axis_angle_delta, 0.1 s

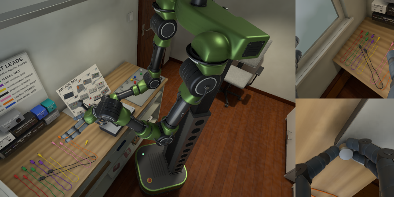R 502 -174 70, -3 2 -100, -100 4 3, 14, tips 0 -17 145, 12 10 146, -12 18 146. L 598 166 522, 85 5 -53, -16 -93 -34, 126, tips 0 75 145, 12 -75 147, -12 -74 146. Base. Camera 421 667 1184, -22 -66 -72, -97 24 7

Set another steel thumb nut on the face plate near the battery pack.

right position: 0.0 0.0 -0.5; gripper: 0.0; thumb: 0.0 0.9 -0.3; index: 0.0 -0.6 -0.3; middle: 0.0 -1.1 -0.4
left position: 0.0 0.0 0.0; thumb: 0.0 -0.1 0.0; index: 0.0 0.0 0.0; middle: 0.0 0.0 0.0
base: 0.0 0.0 0.0
